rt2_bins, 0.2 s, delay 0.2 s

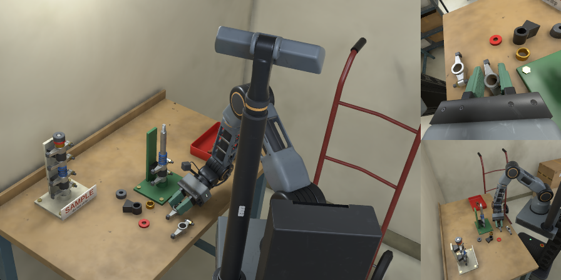R 259 322 29, -61 67 -42, 74 67 -1, 29. Base. Camera -984 293 1202, 81 -4 -59, 2 -100 8

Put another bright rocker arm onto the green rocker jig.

0 128 128 143 128 128 128 255 128 128 128
